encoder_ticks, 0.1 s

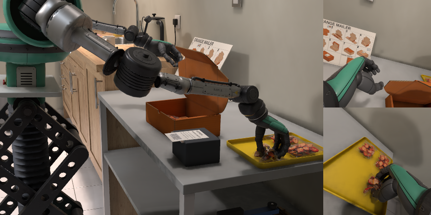R joints 53 39 -57 56 52 -41 16, 646 -337 792, 0 -1 -100, 100 0 0, 23, tips 15 27 124, 21 64 125, 4 65 125, -13 61 122, -28 63 109. L joints 60 75 -71 103 61 -20 82, 580 271 986, 32 -70 -64, -91 -41 -1, 30, tips 15 -25 124, 21 -69 125, 4 -69 125, -12 -70 121, -27 -72 109. Torso joints 298. Base. Camera -42 -1318 1249, 32 91 -26, 94 -33 0
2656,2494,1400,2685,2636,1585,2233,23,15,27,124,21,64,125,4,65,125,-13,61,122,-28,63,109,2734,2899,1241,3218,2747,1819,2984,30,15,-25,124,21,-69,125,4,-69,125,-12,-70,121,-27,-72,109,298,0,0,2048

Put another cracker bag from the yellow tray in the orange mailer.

2656,2494,1400,2687,2636,1584,2234,6,15,31,123,21,62,124,4,63,125,-13,59,122,-28,62,109,2734,2899,1241,3218,2747,1819,2984,30,15,-24,124,21,-69,125,4,-69,125,-12,-70,121,-27,-71,109,298,0,0,2048
